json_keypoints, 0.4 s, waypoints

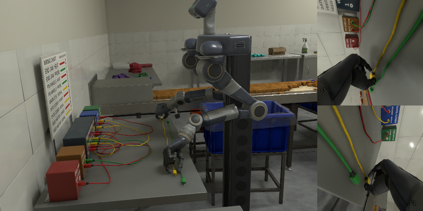R 254 -394 16, -2 -71 -70, 100 -3 0, 11, tips 15 28 124, 15 65 125, 6 43 74, -10 40 66, -22 39 59. L 273 364 14, 1 70 -71, -100 1 0, 11, tips 15 -28 124, 15 -66 125, 6 -43 74, -10 -40 66, -22 -39 60. Base. Camera 406 1492 589, -7 -97 -25, -100 8 -5
{"right": {"points": [256.2, -309.1, 100.3, 238.7, -393.8, 15.6, 269.5, -394.7, 15.8], "thumb": [15.4, 28.1, 124.0], "index": [15.3, 64.9, 124.9], "middle": [6.3, 43.0, 74.0], "ring": [-9.7, 40.5, 65.9], "little": [-21.6, 39.4, 59.0]}, "left": {"points": [271.7, 279.3, 99.6, 257.3, 364.1, 14.4, 288.6, 363.6, 14.4], "thumb": [15.3, -28.1, 124.2], "index": [15.2, -65.8, 125.1], "middle": [6.3, -43.0, 73.8], "ring": [-9.9, -40.1, 66.2], "little": [-21.6, -39.2, 59.5]}, "base": [0.0, 0.0, 0.000]}

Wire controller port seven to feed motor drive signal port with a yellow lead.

{"right": {"points": [256.2, -309.1, 100.2, 241.3, -393.9, 15.5, 266.8, -394.6, 15.7], "thumb": [14.9, 32.7, 124.0], "index": [15.4, 61.1, 125.0], "middle": [6.6, 43.8, 73.4], "ring": [-9.7, 40.6, 65.4], "little": [-21.4, 39.4, 59.1]}, "left": {"points": [271.6, 279.3, 99.6, 260.8, 364.0, 14.4, 284.8, 363.7, 14.5], "thumb": [14.8, -33.9, 124.2], "index": [15.3, -60.8, 125.1], "middle": [6.5, -43.2, 73.8], "ring": [-9.9, -40.1, 65.6], "little": [-21.4, -39.3, 59.5]}, "base": [0.2, 0.0, 0.000]}
